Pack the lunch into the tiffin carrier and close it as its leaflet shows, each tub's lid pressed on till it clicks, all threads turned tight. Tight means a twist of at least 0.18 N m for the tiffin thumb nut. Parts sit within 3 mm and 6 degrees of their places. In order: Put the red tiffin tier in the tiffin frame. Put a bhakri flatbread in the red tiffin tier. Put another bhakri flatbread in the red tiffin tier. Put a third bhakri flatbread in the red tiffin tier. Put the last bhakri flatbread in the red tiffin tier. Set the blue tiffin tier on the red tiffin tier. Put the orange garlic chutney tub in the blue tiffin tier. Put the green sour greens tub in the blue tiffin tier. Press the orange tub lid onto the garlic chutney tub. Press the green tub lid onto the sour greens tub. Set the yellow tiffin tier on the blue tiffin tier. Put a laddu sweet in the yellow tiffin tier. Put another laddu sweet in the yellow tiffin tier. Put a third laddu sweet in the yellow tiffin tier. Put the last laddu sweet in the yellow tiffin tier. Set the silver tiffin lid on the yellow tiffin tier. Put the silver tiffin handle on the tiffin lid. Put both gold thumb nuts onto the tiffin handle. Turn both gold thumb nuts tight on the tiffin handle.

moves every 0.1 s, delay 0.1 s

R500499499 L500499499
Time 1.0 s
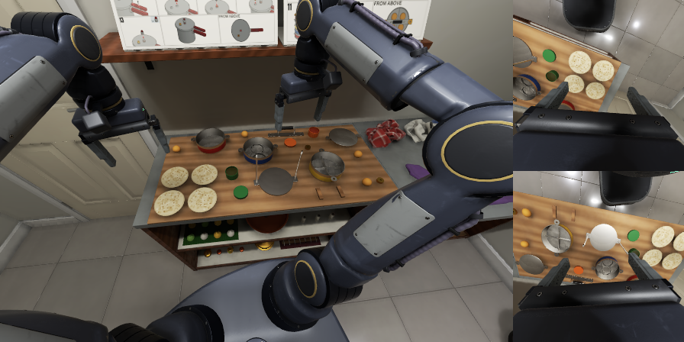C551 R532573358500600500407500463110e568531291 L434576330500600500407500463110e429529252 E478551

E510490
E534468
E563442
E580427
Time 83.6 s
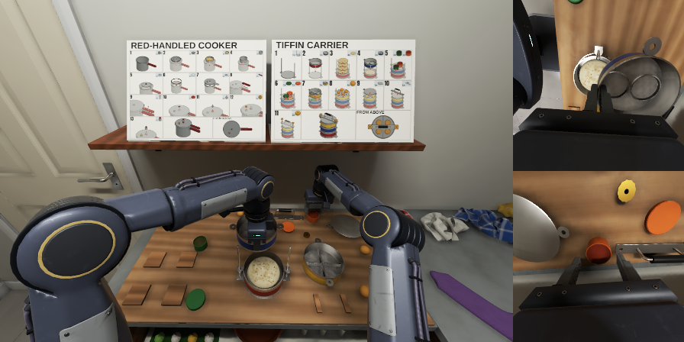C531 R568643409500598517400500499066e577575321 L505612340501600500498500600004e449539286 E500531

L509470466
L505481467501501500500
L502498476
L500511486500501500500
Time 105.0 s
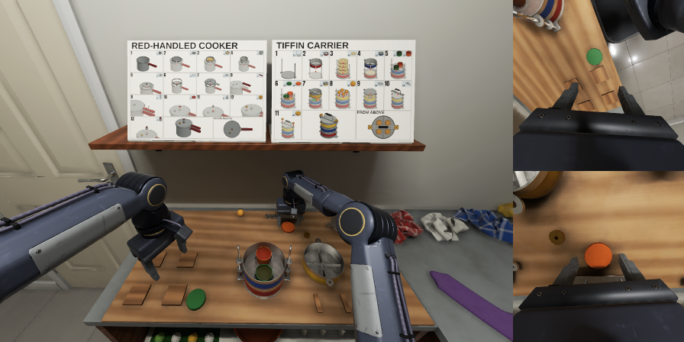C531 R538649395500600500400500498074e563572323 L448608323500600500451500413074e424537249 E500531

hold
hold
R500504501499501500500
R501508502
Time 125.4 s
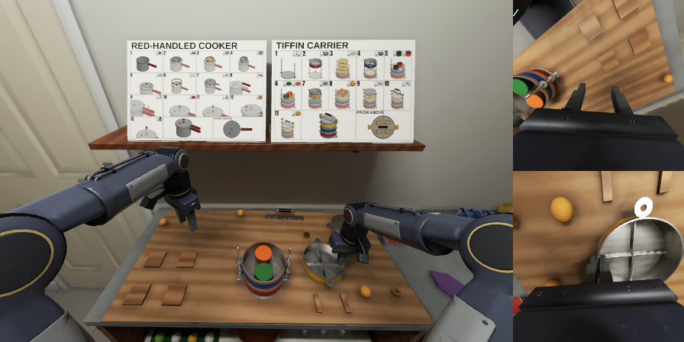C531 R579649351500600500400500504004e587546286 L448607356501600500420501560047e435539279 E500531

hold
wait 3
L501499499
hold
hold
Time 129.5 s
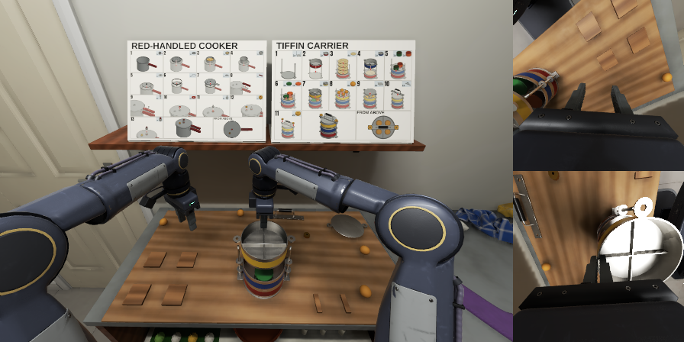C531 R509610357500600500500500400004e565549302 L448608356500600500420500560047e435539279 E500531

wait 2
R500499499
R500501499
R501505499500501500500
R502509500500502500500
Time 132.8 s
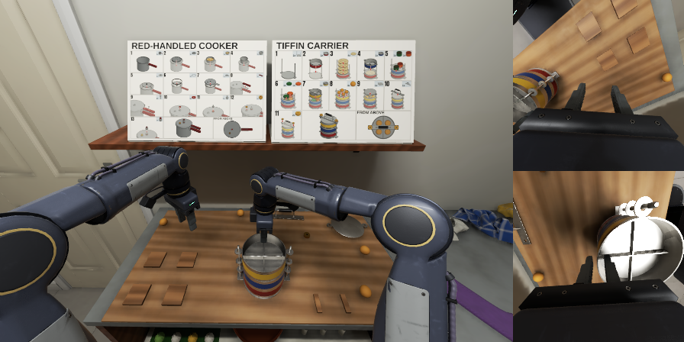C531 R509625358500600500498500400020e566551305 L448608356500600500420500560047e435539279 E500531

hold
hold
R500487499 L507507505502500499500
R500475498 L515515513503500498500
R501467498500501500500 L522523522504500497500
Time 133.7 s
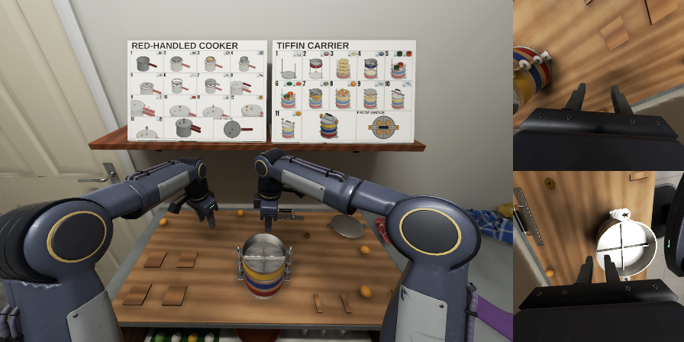C531 R517609355500600500488500401020e570546297 L462622373507599509420500560047e442544293 E500531

R551497480500512500500 L527520543507500495500
R553501479500512500500 L525519544506500495500
R551506479500512500500 L524519545506500496500
R549513480500512499500 L524519545506500496500
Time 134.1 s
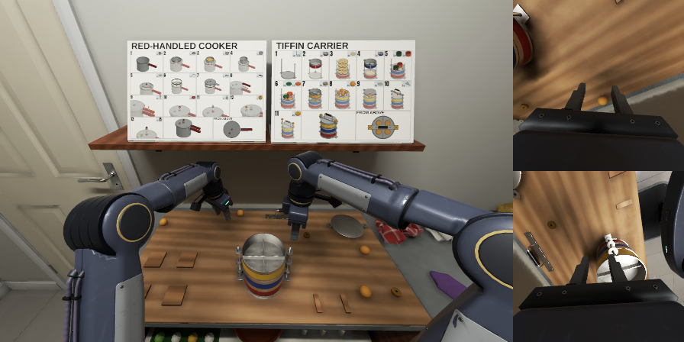C531 R538609347499600501471500404047e580541281 L472631392513598517420500560047e447554307 E500531

R548519481500512499500 L523518545506500496500
R545525482499512500500 L521517544506500496500
R543529483499511500500 L520516541506500496500
R541532483500510500500 L516514532505500497500
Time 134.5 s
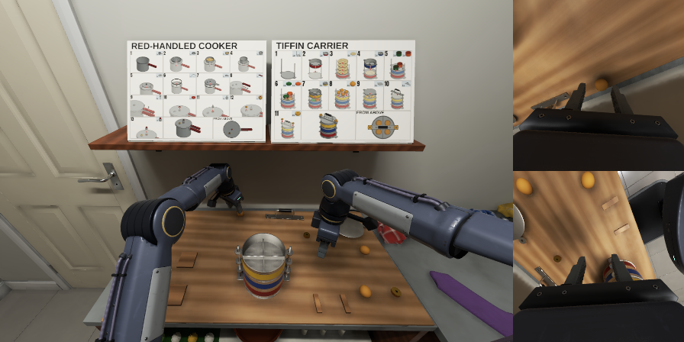C531 R557620340500600500455500411047e585539269 L482639410518595524420500560047e454569321 E500531

R541532483500510500500 L511511523504500498500
R542530482500510499500 L505505511503500498500
R543528483500511499500 L501501503
R543526483500511500500
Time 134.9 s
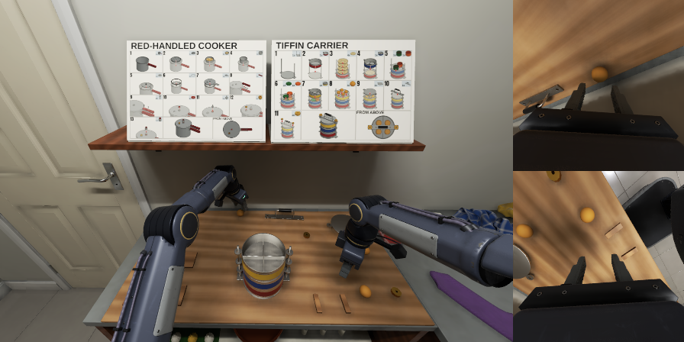C531 R576633333500600500441500419047e586539264 L484642416520594527420500560047e455575324 E500531

R540523484500510500500
R532521486500509499500 L500499499
R520517491500507499500
R509509495500504500500
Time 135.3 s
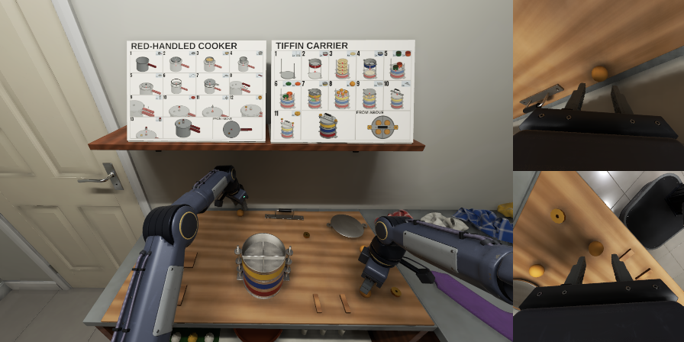C531 R589643328500600500431500427047e587539263 L485642417520594528420500560047e455575324 E500531

hold
R500499499
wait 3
L499499499
hold
hold
L498503499
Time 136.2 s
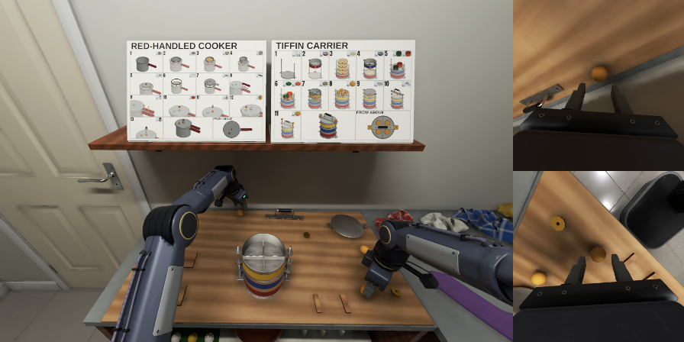C531 R590643328500600500430500428047e588539263 L484642417520594528420500560047e455575324 E500531

L497509498
L498517498
L499521499
L499519499
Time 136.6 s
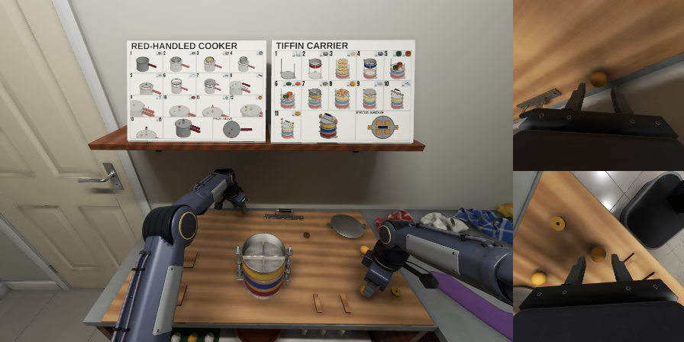C531 R590643328500600500430500428047e588539263 L484649416520594528420500560047e455577325 E500531

L499513499
R499499499 L499506499
L499502499
hold
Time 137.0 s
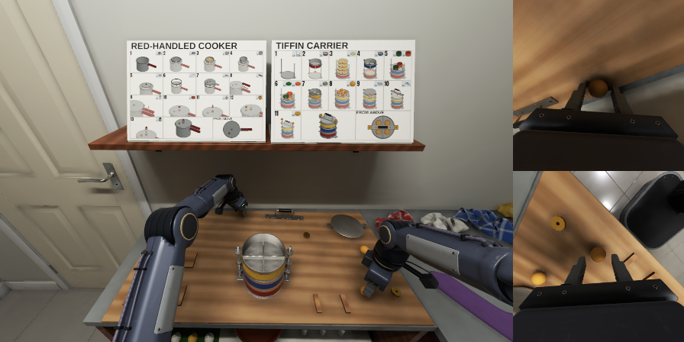C531 R590643328500600500430500428047e588539263 L484652416520594528420500560047e455578326 E500531

L500499499500500500484
hold
hold
hold
hold
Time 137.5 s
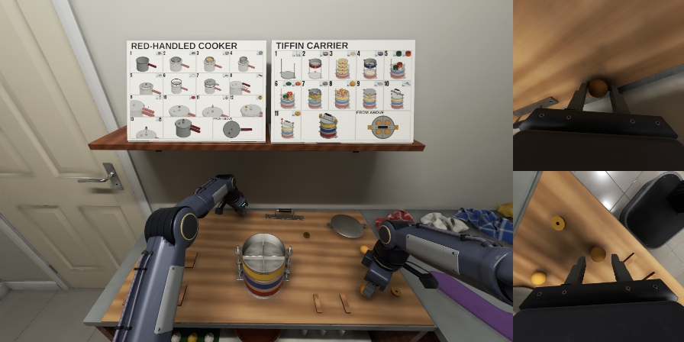C531 R590643328500600500430500428047e588539263 L484652416520594528420500560034e455578326 E500531

hold
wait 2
L499488499
L500478497
L505472488500501500500
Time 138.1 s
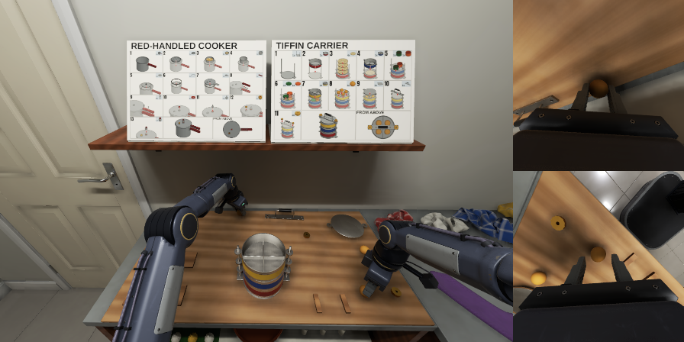C531 R590643328500600500430500428047e588539263 L484648416520594528420500560034e455576325 E500531

L510475476500502500500
L516475466500503500500
L519476458500503500500
L522475453500503500500
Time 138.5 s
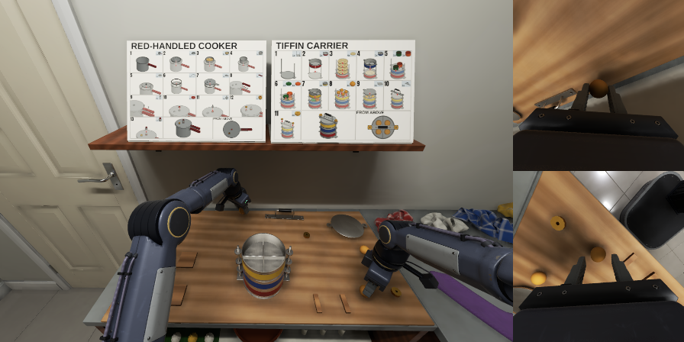C531 R590643328500600500430500428047e588539263 L490638403521594527422500563034e454562315 E500531

L521474453
L521472455499503500500
L519470457499503500500
L519469458500503500500
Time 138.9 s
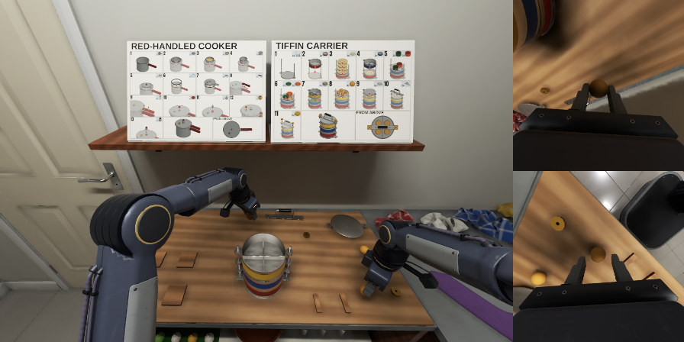C531 R590643328500600500430500428047e588539264 L499626385522594526424500566034e454549302 E500531

L519468457500503500500
L521470455
L521474454499502500500
L521482453499503500500
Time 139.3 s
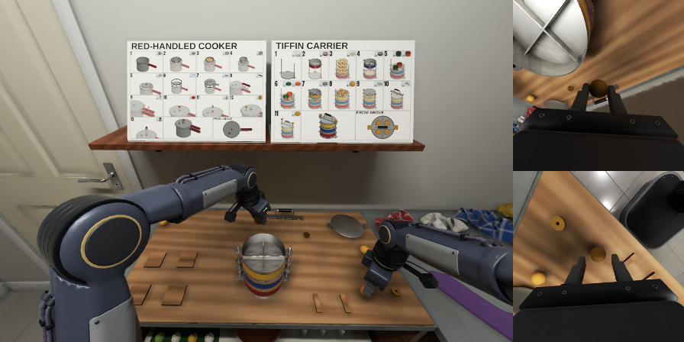C531 R590643328500600500430500428047e588539264 L508614367523594525427500568034e452540288 E500531

L520490454500503500500
L518496461500503500500
L512500472
L506502485
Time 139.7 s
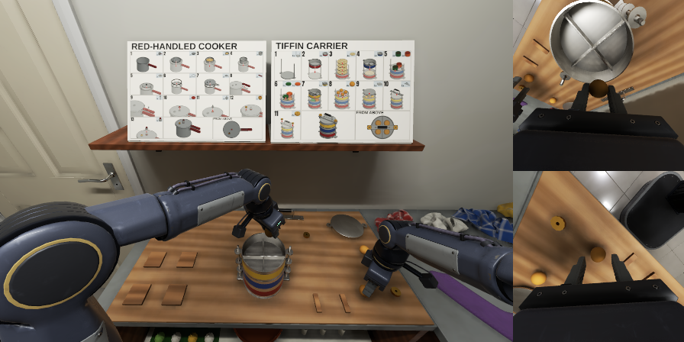C531 R590643328500600500430500428047e588539264 L516612351524594525429499571034e451537280 E500531

hold
L500499499500501500500
hold
L499499499
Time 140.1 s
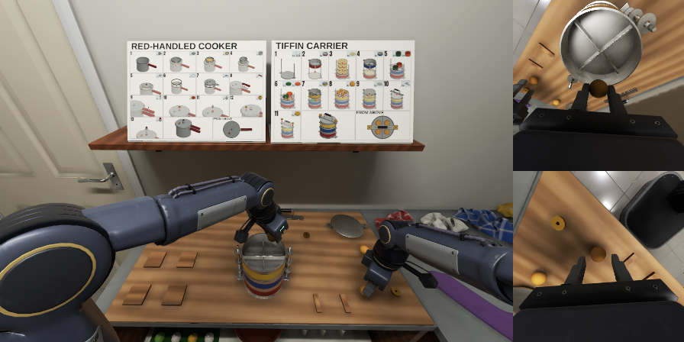C531 R590643328500600500430500428047e588539264 L517612350524594524430499571034e451537280 E500531

L499500499
L498503498
L498510498500500499500
L499524498
L499535498
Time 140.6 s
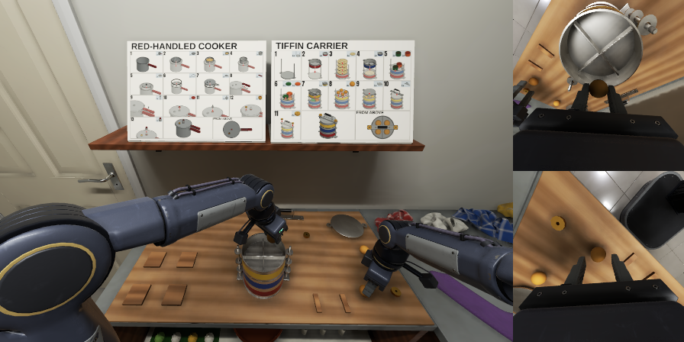C531 R590643328500600500430500428047e588539264 L516615350525594524430500571034e452537281 E500531

L499531499
L499518499
L499506499
hold
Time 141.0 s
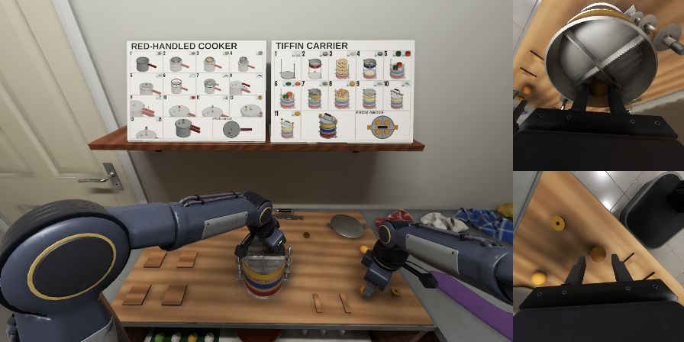C531 R590643328500600500430500428047e588539264 L516626349525594524430500571034e453538283 E500531

L499500499
hold
L499499499500500500504
hold
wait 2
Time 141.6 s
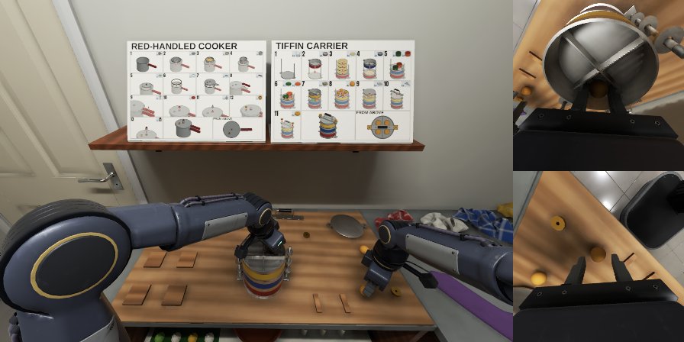C531 R590643328500600500430500428047e588539264 L516627349525594524430500571038e453538283 E500531

hold
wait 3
R500504499 L500487499
R500509499500500499500 L500474499
R500515499 L499464499500499500500
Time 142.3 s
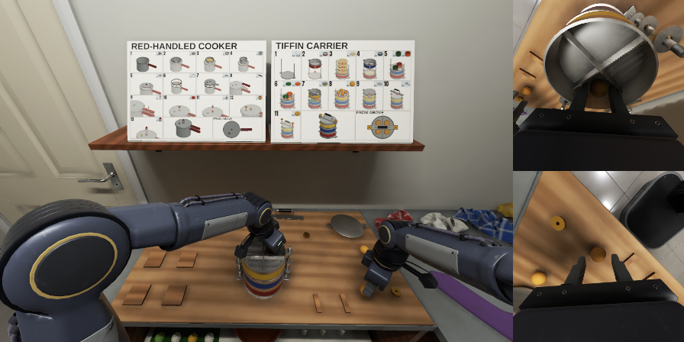C531 R590645328500600500430500428047e588540265 L516623349525594524430500571038e452538282 E500531

R499518499 L496462500500497500500
R499517499 L484473506499492501500
R499513500501500500484 L469488513498487501509
L456500519498485501500
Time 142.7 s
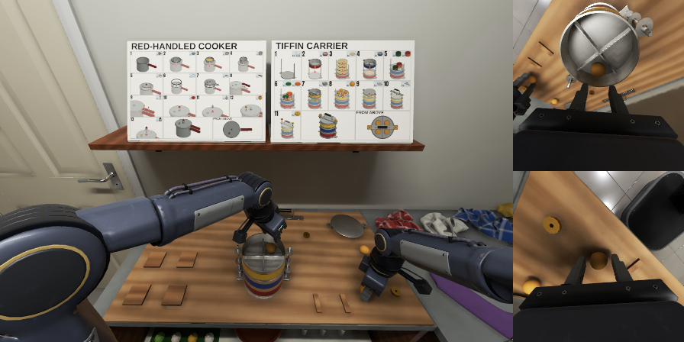C531 R590652328500600500430500428047e589541270 L512611351522594525424500565038e449536279 E500531

R499501499 L450506522499486501500
L447510522499487502500e493502502
L447512522499488501500e495503504
R500499499 L448514523499488501500e494504508
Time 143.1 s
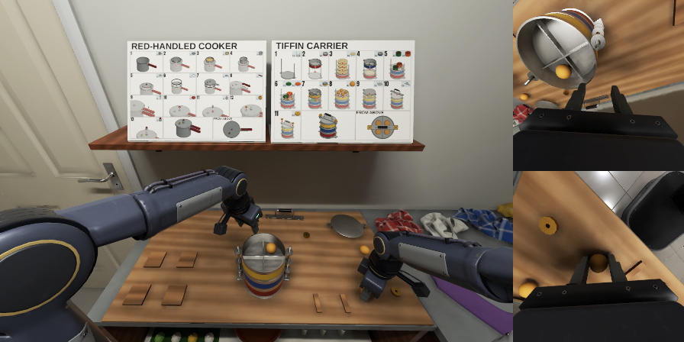C531 R590653328500600501430501428034e590542269 L491614360515595526413500549047e446537279 E500531

L450515522498488501500
L459513517498490501500
L470510512499492501500
L484505506500495500500
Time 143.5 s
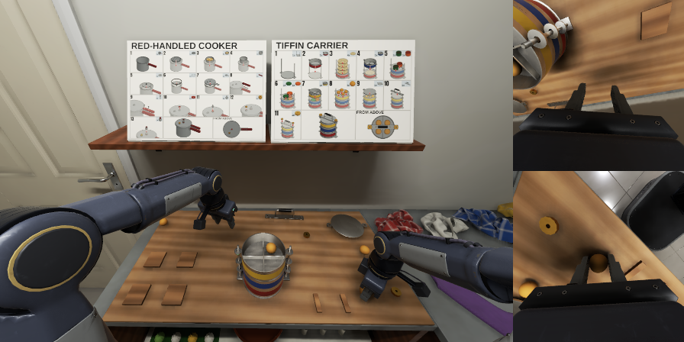C531 R590653328500600501430501428034e590541269 L473620369510596526406500535047e443539283 E500531

hold
hold
hold
hold
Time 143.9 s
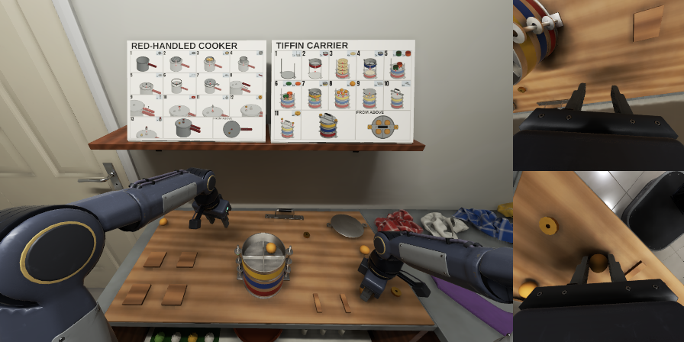C531 R590653328500600501430501428034e590541269 L470621370509596526405500532047e443539283 E500531

R499489499 L488502504500497501500
R497478499 L475506510499493501500
R487474496500501500500 L462510516499489500500
R475475493 L455513519499487500500
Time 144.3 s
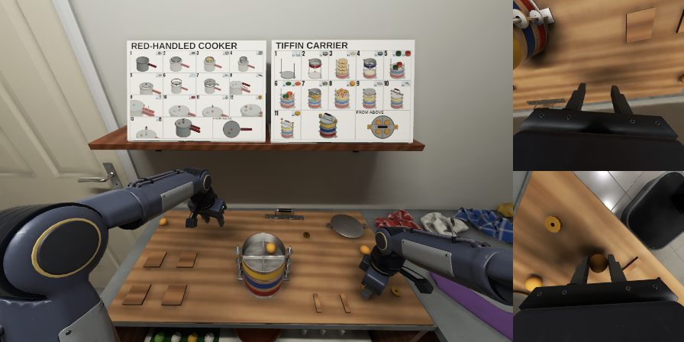C531 R588646328500600501430501429034e588540265 L461623374506596526403500523047e442540286 E500531

R463476490 L450514521498487500500
R454476489 L449514521498487500500
R449476491 L449514522498486501500
R448475494 L449514522499485501500
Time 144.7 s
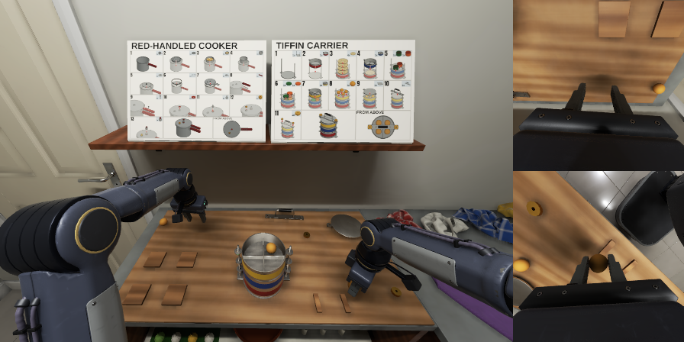C531 R570636324501600501430501429034e585537257 L440629383501597523400500503047e440546296 E500531

R450474498 L451514521499486500500
R451472500 L449514521498486500500
R452471503 L450514521498486500500
R450470506 L449514522499486500500
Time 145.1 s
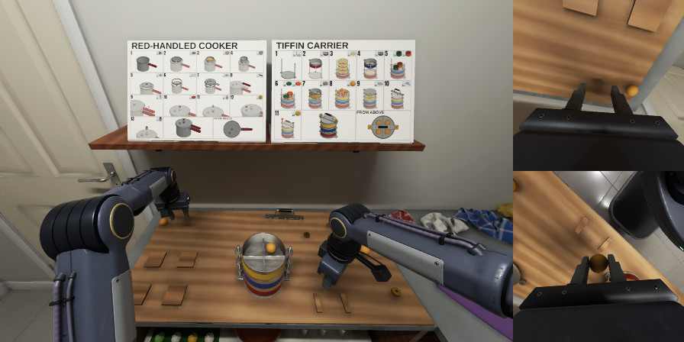C531 R550624324501600501430501429034e584537259 L419636392496598520402500482047e436556307 E500531

R450473509499501501500 L451513521499487500500
R449477512 L453513520499487500500
R450483516e489506543 L464511515499489500500
R452488518 L476508510499491500500
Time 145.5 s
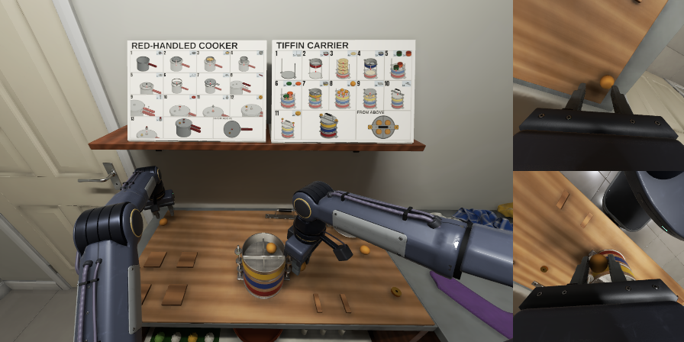C531 R529615329500600500429500429034e580538272 L400641400494598517406500465047e430570317 E500531

R461494515 L488504505
R472498511501500500500 L496501501500498500500
R487500505
R496500502
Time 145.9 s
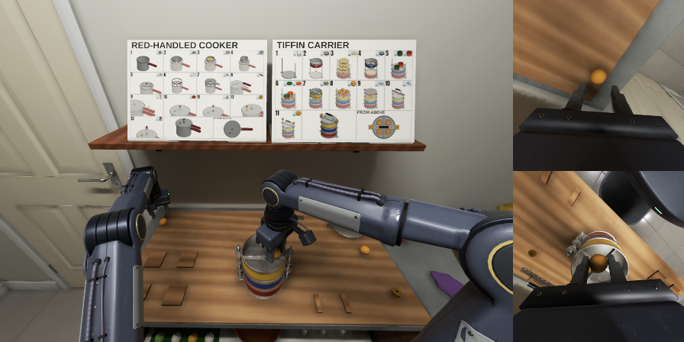C531 R516613334501600500429501430034e575541284 L397643401493599516408500460047e428574319 E500531

hold
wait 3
L501499499
R502499499 L502499499
hold
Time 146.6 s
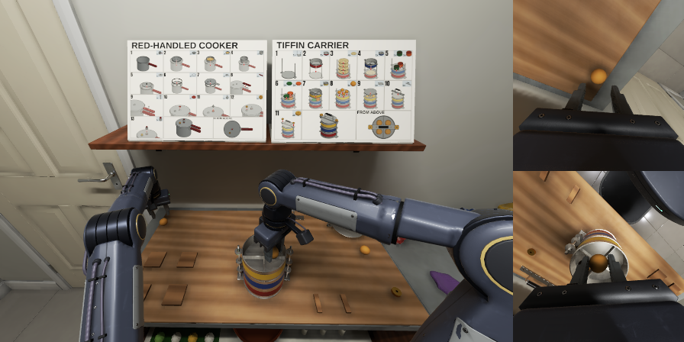C531 R516613334501600500429501430034e575541284 L397643402493599516408500460047e428574319 E500531

L501498499
hold
hold
R501504499
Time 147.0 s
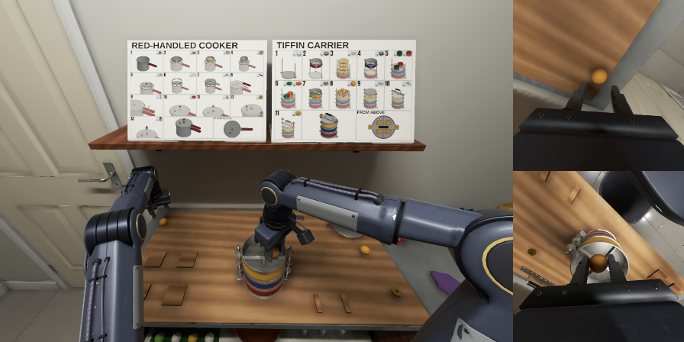C531 R516613334500600500429501430034e575541283 L397642402493599516408500461047e428574319 E500531

R502510499
R502524499
R501534499
R501530499
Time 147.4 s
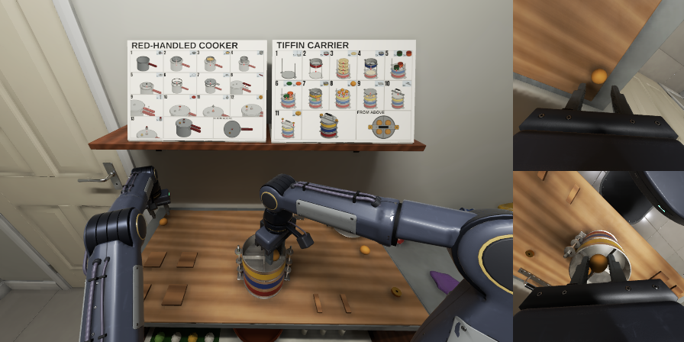C531 R516620334501600500429501430034e574542286 L397642402493599516408500460047e428574319 E500531

R501518499
R501506499
R500501499
hold
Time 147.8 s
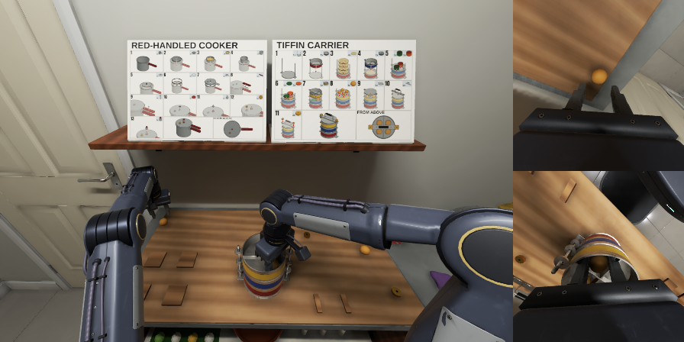C531 R516627334501600500429501430034e574542287 L397642402493599516408500461047e428574319 E500531

hold
R501499499500500500504
hold
hold
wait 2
